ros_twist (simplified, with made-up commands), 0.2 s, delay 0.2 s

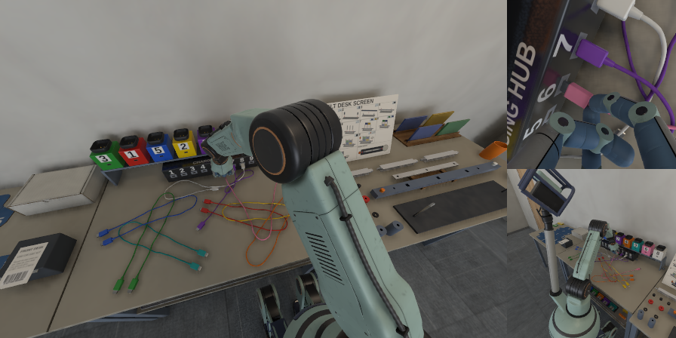R 580 203 51, 34 -3 -94, -94 7 -34, 12, tips 0 28 102, 6 3 145, -7 4 144. Base. Camera 59 192 644, 64 -16 -75, -24 -97 0

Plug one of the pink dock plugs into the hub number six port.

twist: {linear: {x: 0.023, y: -0.001, z: 0.003}, angular: {x: 0.00, y: 0.00, z: 0.00}}
gripper: {position: 0.001}
thumb: {thumb_x: 0.000, thumb_y: 0.000, thumb_z: 0.000}
index: {index_x: 0.000, index_y: 0.000, index_z: 0.000}
middle: {middle_x: 0.000, middle_y: 0.000, middle_z: 0.000}
cmd_vel: {linear: {x: -0.002, y: 0.000}, angular: {z: 0.00}}
